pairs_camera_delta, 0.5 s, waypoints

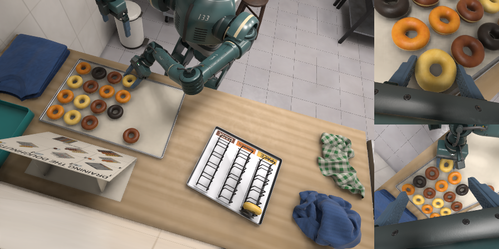R -277 -389 843, -9 41 91, 79 59 -19, 110. L -292 -223 1088, -68 60 42, -52 -80 30, 70. Base. Camera 1738, 9 -41 -91

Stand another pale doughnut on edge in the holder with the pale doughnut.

R: position x=+0 y=+0 z=+0 | L: position x=+35 y=+15 z=-122 rotation rx=+7.8 ry=-7.9 rz=-6.2 grip=-1
